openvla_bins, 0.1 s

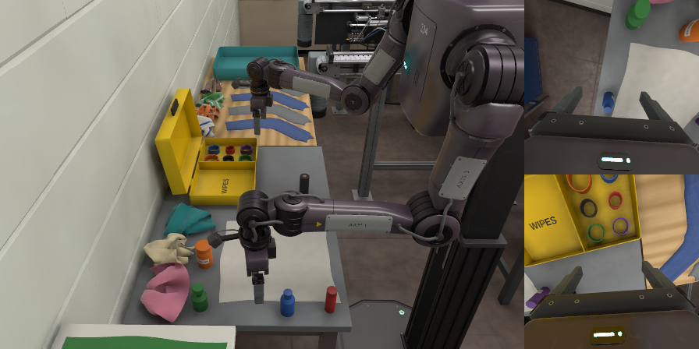R -6 -187 1531, 2 81 59, 18 -58 80, 110. L -13 244 982, 2 81 58, -11 -58 81, 107. Base. Camera 905, -2 -81 -59

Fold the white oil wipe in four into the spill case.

128 128 128 128 128 128 239 128 128 127 128 128 128 239 128 128 128
